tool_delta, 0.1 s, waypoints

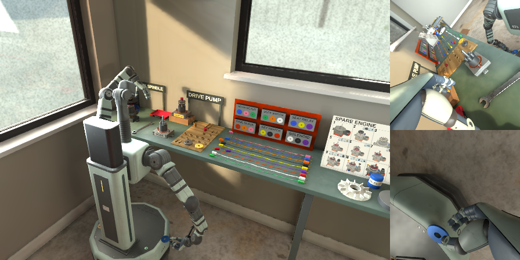R -125 1388 1154, -94 4 33, 4 100 -1, 20, tips 12 23 104, 20 55 105, 5 55 105, -8 34 56. L -368 652 1771, 0 100 0, -92 0 39, 81, tips 13 10 103, 18 -89 104, 3 -89 105, -11 -90 102. Base. Camera 1638, 1 46 89, 100 -2 0

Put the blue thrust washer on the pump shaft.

R499500503500500500499t500500500i500500499m500500500r500500500 L500500500500500500500
